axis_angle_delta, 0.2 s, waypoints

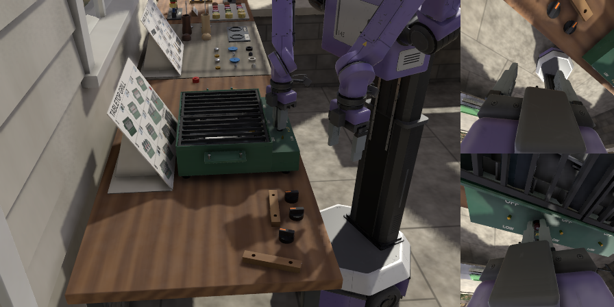R 400 12 111, 0 0 -100, 12 -99 0, 12. L 405 332 197, 0 0 -100, 4 -100 0, 77. Base. Camera 1094 1099 814, -36 -76 -53, -90 44 -2

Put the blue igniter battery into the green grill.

right gripper: 2.6
left position: 0.0 0.0 0.0; rotation: 0.63 0.78 -0.05 0.3
base: 0.0 0.0 0.0
